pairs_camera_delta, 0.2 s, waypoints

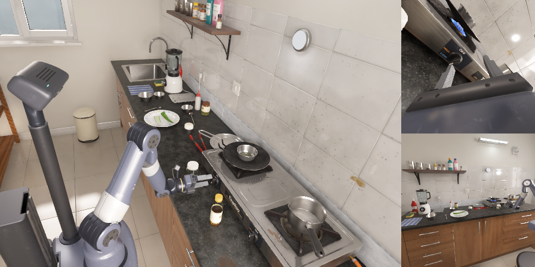R 33 226 1235, 94 -11 32, 20 -56 -80, 70. Base. Camera 931, 8 -85 -53

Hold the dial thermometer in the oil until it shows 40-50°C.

position x=+16 y=-13 z=-39 rotation rx=+8.0 ry=+8.1 rz=+7.2 | base forward=+0 left=+0 turn_left=+0.0
